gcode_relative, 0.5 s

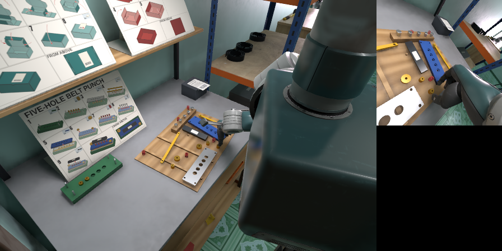R 189 -440 55, 1 0 -100, 25 -97 0, 15, tips 15 26 124, 15 68 125, 7 43 74, -10 40 66, -22 39 59. Base. Camera 141 264 736, 20 -73 -66, -96 -29 3

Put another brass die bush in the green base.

G91 G1 X1.2 Y-0.3 Z-13.5 A0.0 B0.0 C0.0 S14.8
